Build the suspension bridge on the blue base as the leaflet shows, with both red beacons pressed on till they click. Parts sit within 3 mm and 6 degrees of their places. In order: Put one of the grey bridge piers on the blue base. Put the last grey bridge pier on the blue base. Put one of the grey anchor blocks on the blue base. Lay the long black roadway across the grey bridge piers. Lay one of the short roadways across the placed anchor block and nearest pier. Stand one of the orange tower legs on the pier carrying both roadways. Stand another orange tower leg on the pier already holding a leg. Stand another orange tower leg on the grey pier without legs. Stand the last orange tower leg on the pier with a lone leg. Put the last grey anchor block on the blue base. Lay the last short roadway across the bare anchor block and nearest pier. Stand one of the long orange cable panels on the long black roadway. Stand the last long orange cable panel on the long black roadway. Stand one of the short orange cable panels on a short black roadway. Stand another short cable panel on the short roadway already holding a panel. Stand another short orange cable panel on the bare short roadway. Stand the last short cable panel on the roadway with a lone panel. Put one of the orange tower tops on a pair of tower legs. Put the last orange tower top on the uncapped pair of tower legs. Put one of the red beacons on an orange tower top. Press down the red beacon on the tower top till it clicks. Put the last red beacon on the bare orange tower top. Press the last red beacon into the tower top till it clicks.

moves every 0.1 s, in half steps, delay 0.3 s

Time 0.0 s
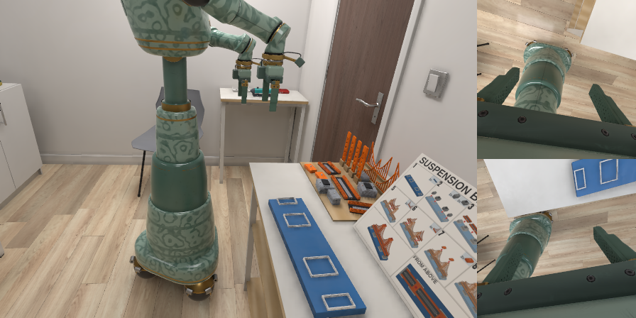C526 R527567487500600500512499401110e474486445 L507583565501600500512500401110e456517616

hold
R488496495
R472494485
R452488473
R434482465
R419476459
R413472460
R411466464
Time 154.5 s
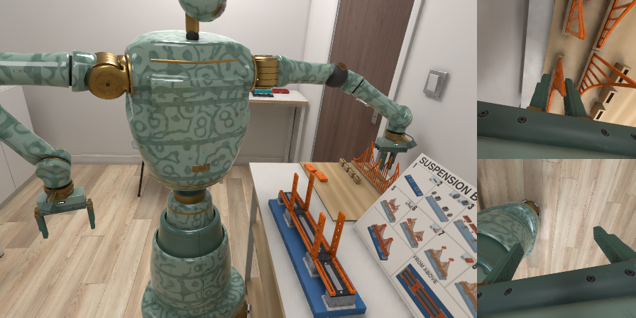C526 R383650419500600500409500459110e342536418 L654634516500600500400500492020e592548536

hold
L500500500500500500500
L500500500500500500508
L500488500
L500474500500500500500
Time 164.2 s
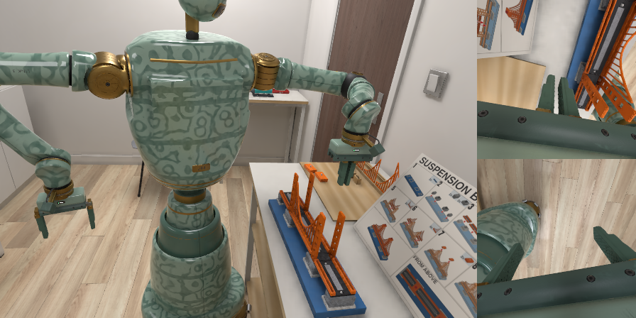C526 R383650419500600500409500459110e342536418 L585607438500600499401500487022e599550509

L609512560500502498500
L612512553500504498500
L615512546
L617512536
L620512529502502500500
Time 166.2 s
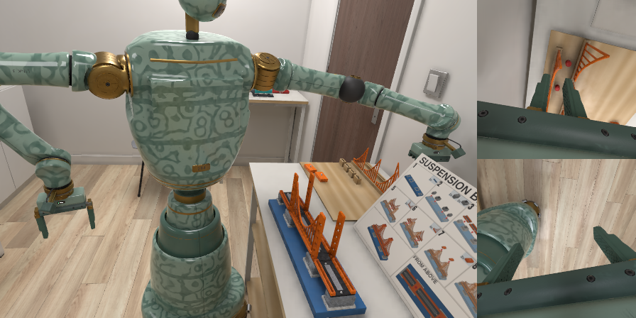C526 R383650419500600500409500459110e342536418 L658620466500600500400500492021e599555506

L500550500
L500538500
L500520500
L500506500
hold
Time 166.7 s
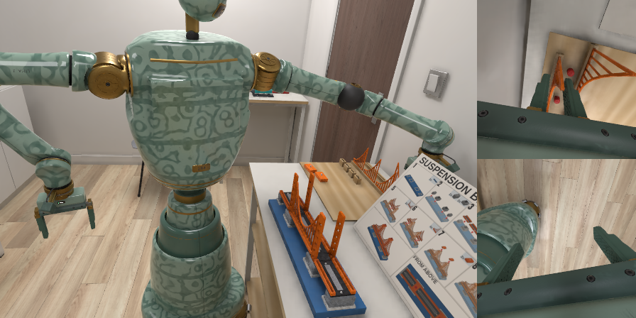C526 R383650419500600500409500459110e342536418 L658634465500600500400500491021e598561500

L498500500500500500484
hold
hold
L500498502
L500496502
L500482500
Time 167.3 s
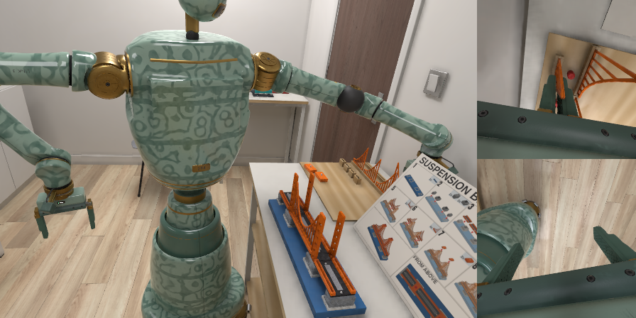C526 R383650419500600500409500459110e342536418 L658634465500600500400500491004e597561500

L500466500
L500448500
L500438500
L500438500
L498450500
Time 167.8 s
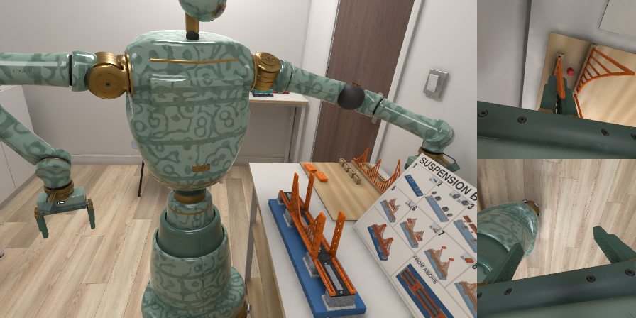C526 R383650419500600500409500459110e342536418 L658627465500600500400500491004e598558503

L498470500
hold
hold
hold
L500474500
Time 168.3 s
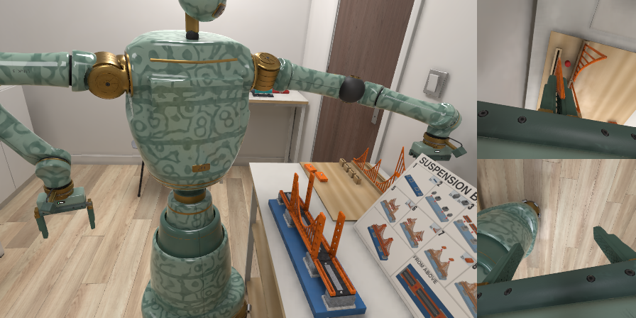C526 R383650419500600500409500459110e342536418 L658618465500600500400500491004e599554506

L494446499e503474516
L475420494
L449416488
L420436480500498500500
L395466474
L382492470500498500500
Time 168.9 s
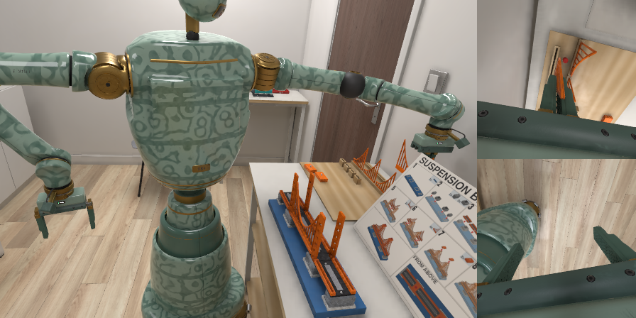C526 R383650419500600500409500459110e342536418 L653604464500600500400500491004e599548512

L378506469500498502500
L377512465500498502500
L380512460500498502500
L383512450500498502500
L389512439500498502500
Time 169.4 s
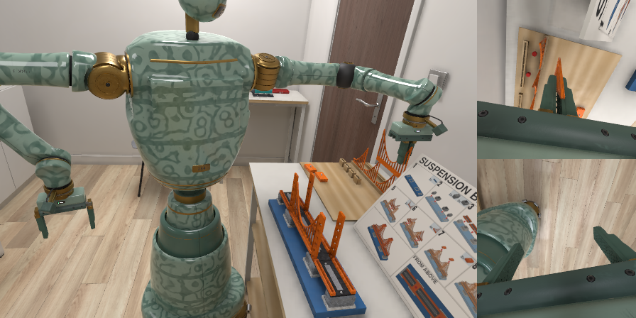C526 R383650419500600500409500459110e342536418 L628601458502600500401502489004e597545524

L394512430500498502500
L400512421e511518427
L409512413498498500500e508516410
L416510406
L423512401500498500500
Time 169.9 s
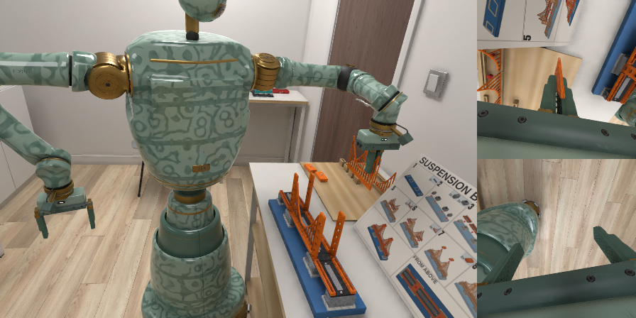C526 R383650419500600500409500459110e342536418 L599604443502600501401502487004e599549513

L431510398500498500500
L433510397500498500500
L435512399498498500500
L443528412498498500500
L457544434
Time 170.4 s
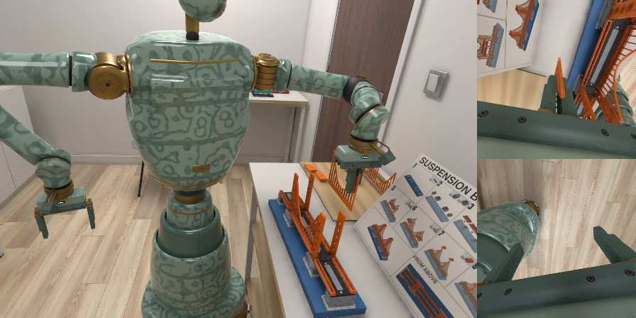C526 R383650419500600500409500459110e342536418 L579607418502600501401502486004e597553484

L476552463
L492548487
L502530500
hold
hold
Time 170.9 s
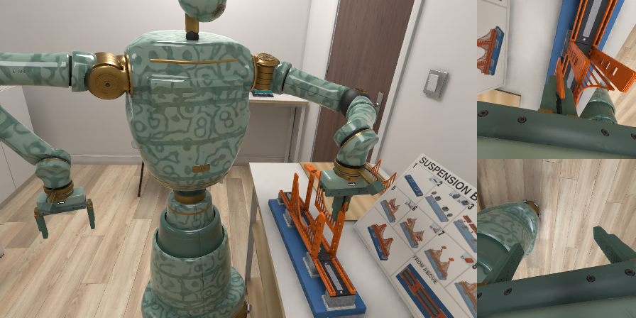C526 R383650419500600500409500459110e342536418 L568616400502600501401503484004e590560469

hold
hold
L496500501
L490500502
L486500500500500502500
L486500500498500502500
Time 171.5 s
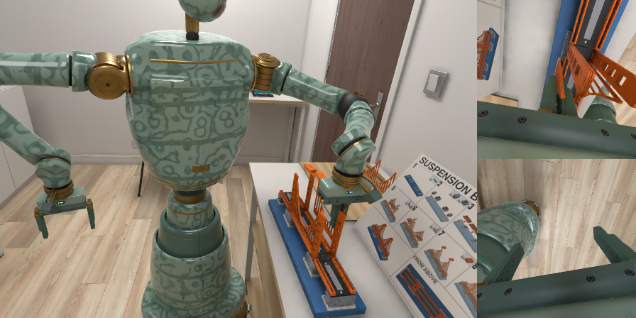C526 R383650419500600500409500459110e342536418 L568619400502600501401502485004e589560469

L488500500498500502500
L490502500
L494502499500500502500
hold
L500502502
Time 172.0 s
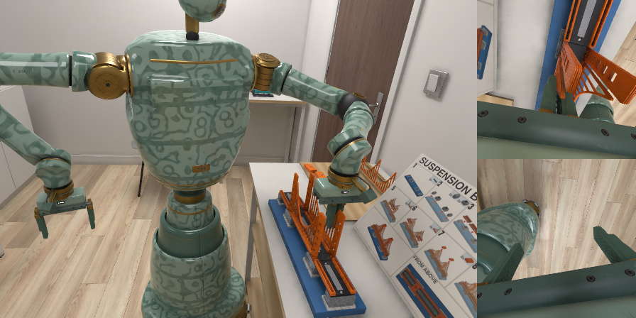C526 R383650419500600500409500459110e342536418 L564619400501600500401501485004e589561468

L500506502
L500508500
L500510500
L500510500
L500508500
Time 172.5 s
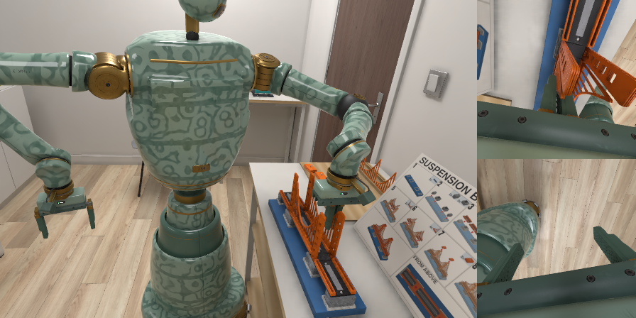C526 R383650419500600500409500459110e342536418 L564620400500600500401500485004e589562468

L500504500
hold
L500500500
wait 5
L498500500500500500506
hold
hold
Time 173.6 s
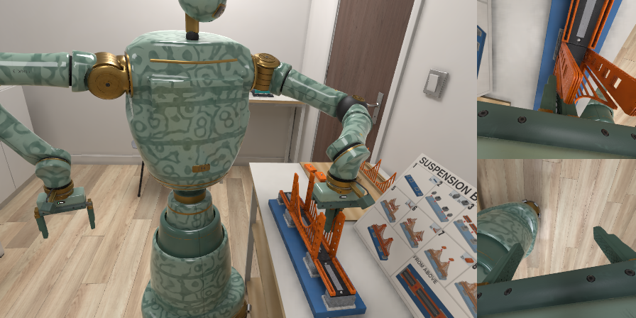C526 R383650419500600500409500459110e342536418 L564622400500600500401500485004e589563468

L500498502
L500488502
L500466500
L500438500
L502412502
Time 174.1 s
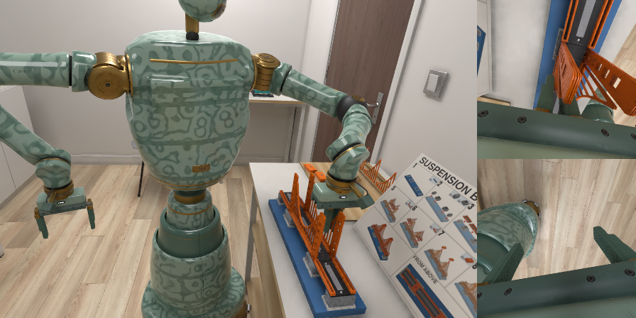C526 R383650419500600500409500459110e342536418 L564621400500600500401500485010e589562468

L511412520
L529442556500500500500
L546476588
L555496603
L557502604500502500512
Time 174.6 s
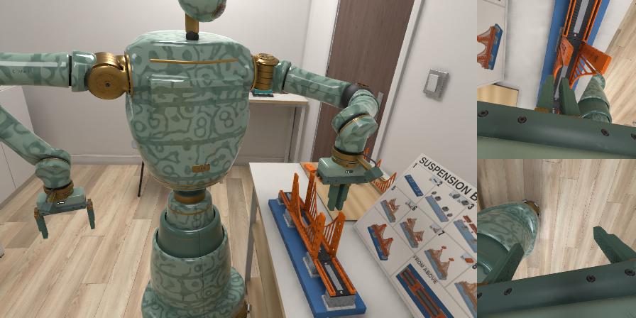C526 R383650419500600500409500459110e342536418 L566604405501600500401500485010e593552473

L558504606
L558504606502502500500
L558504606
L557504604502502500500
L558506606
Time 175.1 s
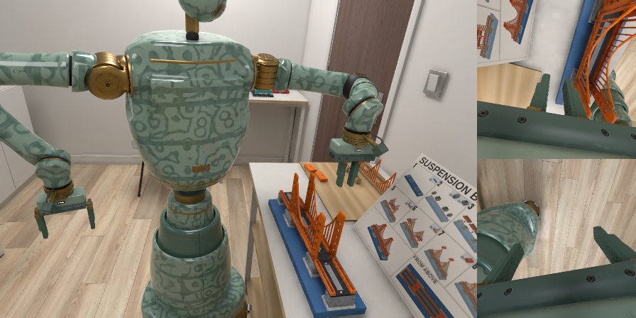C526 R383650419500600500409500459110e342536418 L581603431500600499401500486022e599550502

L558504606
L558502606500502500500
L557504604
L557504604502502500500
L557504604502502500500
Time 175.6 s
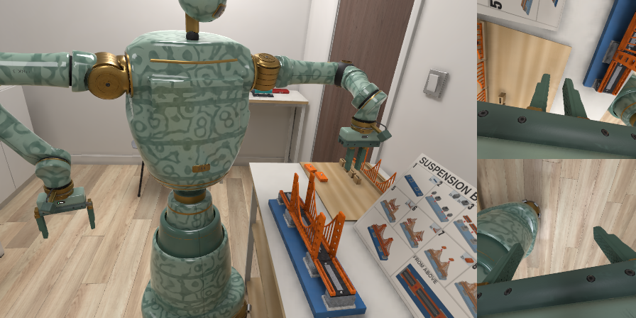C526 R383650419500600500409500459110e342536418 L596605459500600499401500487022e595543531

L555502603e455480570
L555502605e454486564
L557502604500502500500e456488554
L557504604e459492547
L555504603
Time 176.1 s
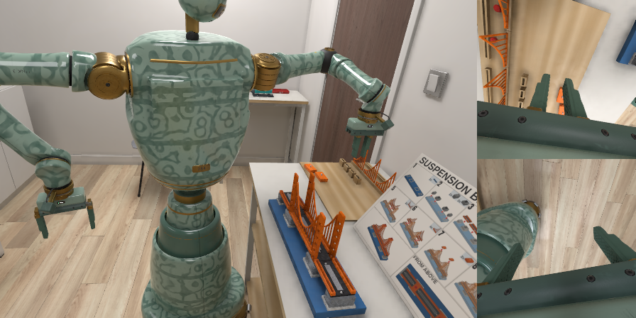C526 R383650419500600500409500459110e342536418 L612606488500600499401500488022e583536551

L557502604
L557502604502502500500
L557504604e479508520
L555506603502502498500e486516514
L549520593e495518507
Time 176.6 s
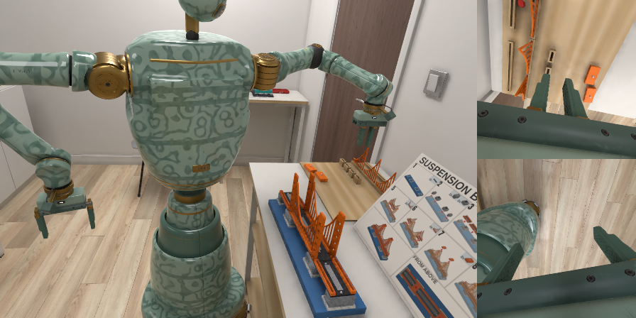C526 R383650419500600500409500459110e342536418 L625607513499600499401499489022e574535561

L541544577e504524499
L528558550500502500500
L516556524
L507540507
L500518502502500498500
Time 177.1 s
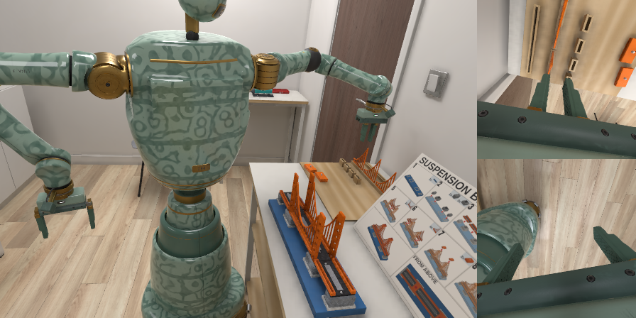C526 R383650419500600500409500459110e342536418 L637615534499600499400499491022e573540562

hold
hold
hold
hold
L504516497
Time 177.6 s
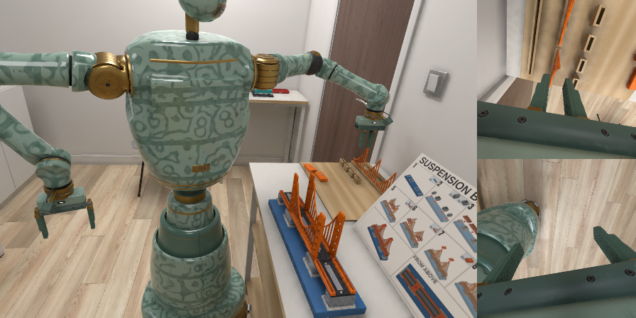C526 R383650419500600500409500459110e342536418 L638620535500600500400500491022e574542561

L506534497500502500500
L506548497
L502552500
L500546500
L498534502e507514493
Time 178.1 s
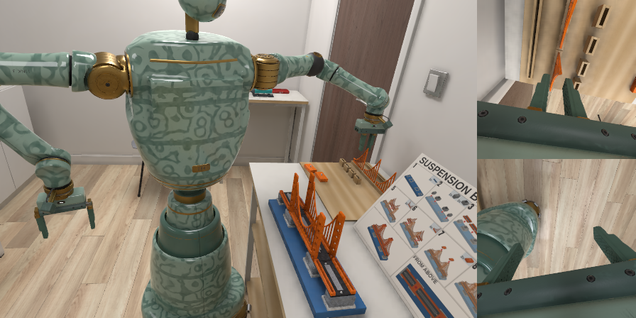C526 R384650419500600500409500459110e342536418 L639628535500600500400500492022e576543559

L500518500e502512498
hold
hold
L498498500502500500484
hold
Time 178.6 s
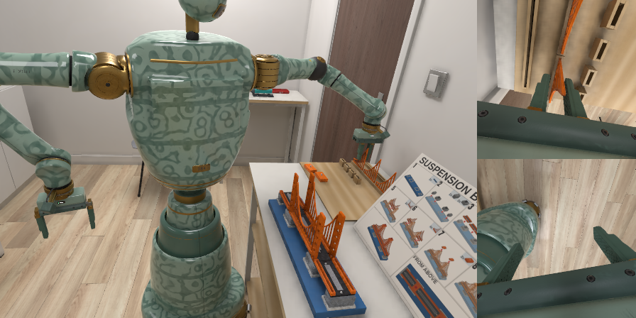C526 R383650419500600500409500459110e342536418 L639634535500600500400500492022e578546558

hold
hold
L500496502
L500484500
L500468500
L500450500
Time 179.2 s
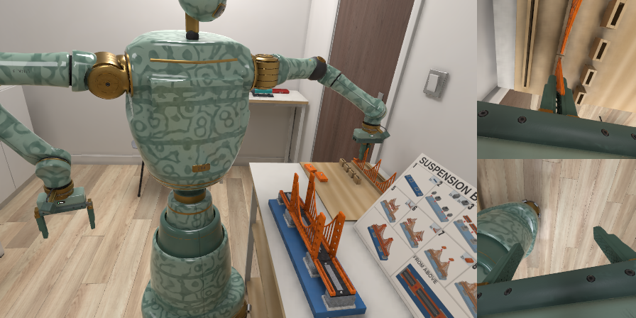C526 R383650419500600500409500459110e342536418 L639634535500600500400500492004e578546558

L500438500
L500438500
L500450500
L500472500
hold
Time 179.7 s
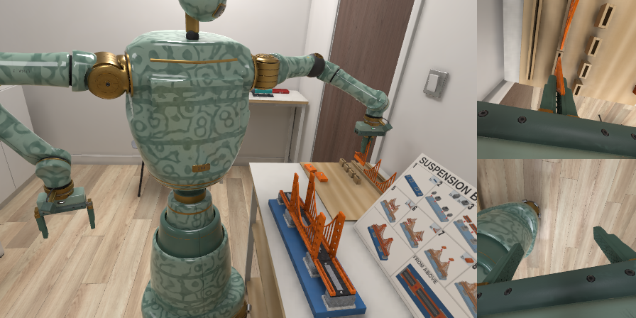C526 R383650419500600500409500459110e342536418 L639623535500600500400500492004e575542560

hold
hold
hold
L481496483500500500497e491500508
L462494464e486496512
L438492443e479488518
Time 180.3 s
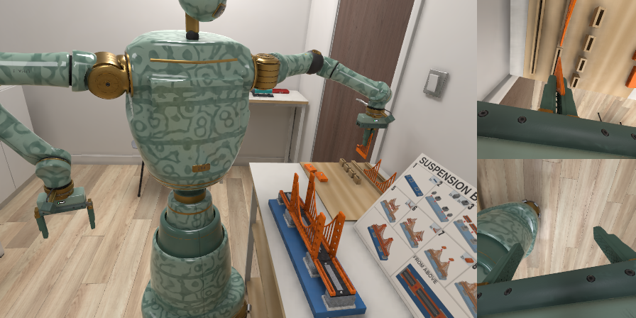C526 R383650419500600500409500459110e342536418 L639618535500600500400500492004e575541561

L424490429500498500507e480482515
L412490421e485480510
L410490417498498502500e491478506
L410490417498498502500e500482498
L407490416e509488491
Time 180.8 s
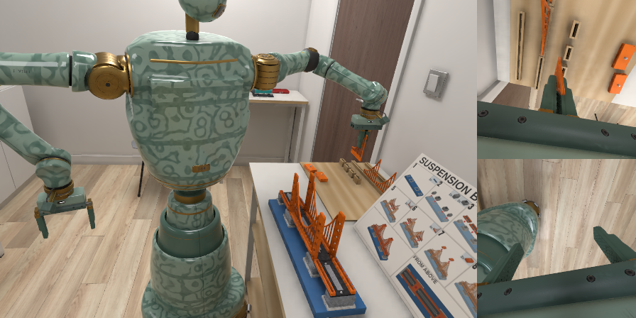C526 R383650419500600500409500459110e342536418 L625616522501600501400501491004e570537564

L409490415498498502500e518492485
L409490415e527494477
L410490417500498502500e537498466
L408490418500498502500e544506457
L407490416e552512445
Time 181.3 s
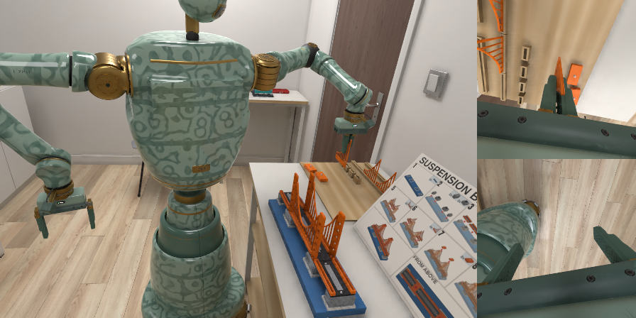C526 R383650419500600500409500459110e342536418 L599613498501600500401501489004e573534562

L409490413498498500500e560518430
L420490407e567532412
L429490400498498502500
L427490398
L417490402500496502500
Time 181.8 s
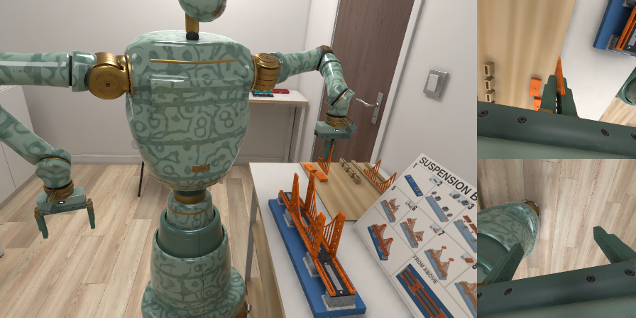C526 R383650419500600500409500459110e342536418 L578611479501600500401501488004e587538546

L404490408
L400492421
L408510442498498500500e506534371
L426530467
L455542487
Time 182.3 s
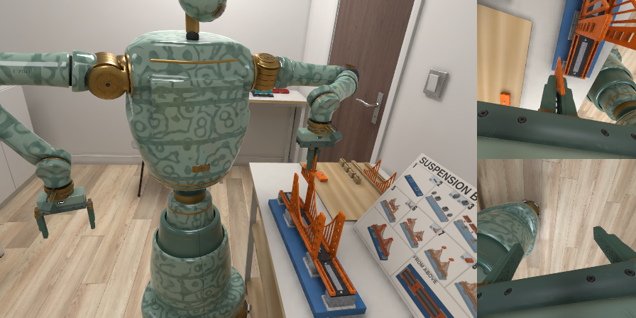C526 R383650419500600500409500459110e342536418 L557608454500600501401500486004e599551508

L482544501
L499528504
hold
L500500502
hold
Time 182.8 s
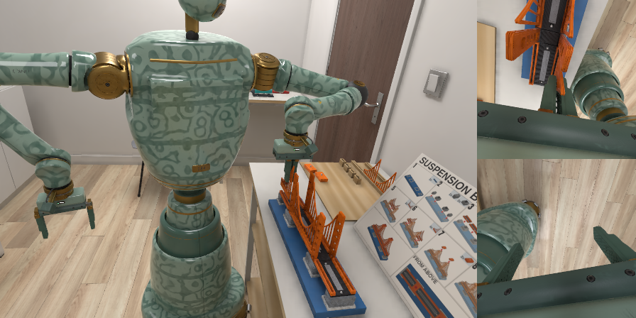C526 R383650419500600500409500459110e342536418 L544616448500600500401500485004e598558496

hold
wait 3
L501502496
L503504491
L502504489500500502500
L503504491
